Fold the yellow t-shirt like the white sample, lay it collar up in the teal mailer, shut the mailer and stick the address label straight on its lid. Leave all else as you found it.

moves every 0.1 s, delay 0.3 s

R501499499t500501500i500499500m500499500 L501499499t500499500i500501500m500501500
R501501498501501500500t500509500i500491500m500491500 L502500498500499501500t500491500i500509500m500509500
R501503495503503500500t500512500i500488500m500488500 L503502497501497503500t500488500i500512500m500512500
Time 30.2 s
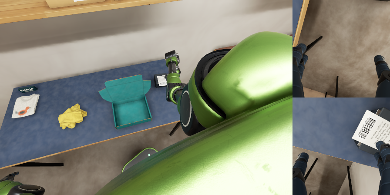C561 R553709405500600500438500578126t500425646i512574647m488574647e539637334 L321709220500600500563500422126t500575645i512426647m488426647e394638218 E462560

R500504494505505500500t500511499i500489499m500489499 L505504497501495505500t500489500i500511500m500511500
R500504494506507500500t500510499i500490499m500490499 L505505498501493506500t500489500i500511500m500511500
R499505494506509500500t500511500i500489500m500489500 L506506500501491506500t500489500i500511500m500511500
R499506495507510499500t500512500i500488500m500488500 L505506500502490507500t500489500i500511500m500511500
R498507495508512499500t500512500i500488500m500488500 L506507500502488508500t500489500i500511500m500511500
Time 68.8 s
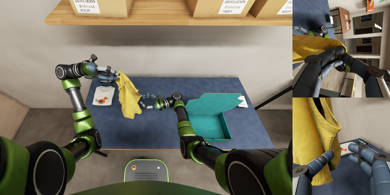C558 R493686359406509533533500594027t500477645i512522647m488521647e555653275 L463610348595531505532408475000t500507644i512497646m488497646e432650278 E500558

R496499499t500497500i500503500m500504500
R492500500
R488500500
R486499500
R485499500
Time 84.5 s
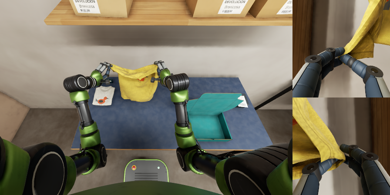C558 R514627387467508594498400508000t500493647i512506648m488504648e550655267 L443630386541505591498600495000t500506643i512498646m488497646e439655265 E500558

R502503542501504500500 L500518542
R502504541501504501500 L500521541
R501509536500504500500 L500526537499500501500
R501514532498504500500 L500531532498500502500
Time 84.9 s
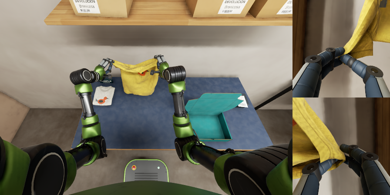C558 R514628400469507595498400507000t500493647i512506648m488504648e548653275 L442635398541505591498600495000t500506643i512498646m488497646e438653272 E500558

R501525525496504499500 L501534525496500502500
R501534519495504499500 L501536519495499503500
R500541512494503498500 L501537512494499503500
R500543504493503498500 L500539504493500504500
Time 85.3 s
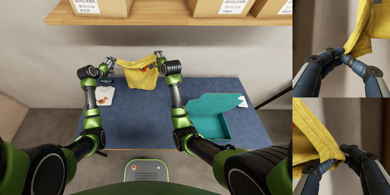C558 R515632413474508596498400508000t500493647i512506648m488504648e547649284 L442645412541507591497600494000t500506643i512498646m488497646e437650280 E500558

R500542491490503498500 L500537493491500505500
R500540479488503498500 L500534483489500505500
R500536470488502498500 L501531474489500505500t500471481
R500533466490501498500 L501528470490500505500
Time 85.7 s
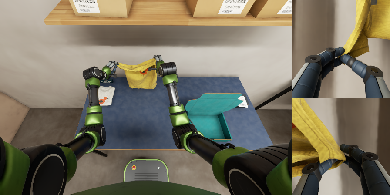C558 R515646417478516596497401515000t500493647i512506648m488504648e546647286 L442659416541516590493599486000t500506643i512498646m488497646e437648284 E500558

R500531463491501499500 L501528468491500504500
R500531463492501499500 L500526468492500504500
R500530463492501499500 L500526467493500504500
R501530463492501499500 L500526467493500504500
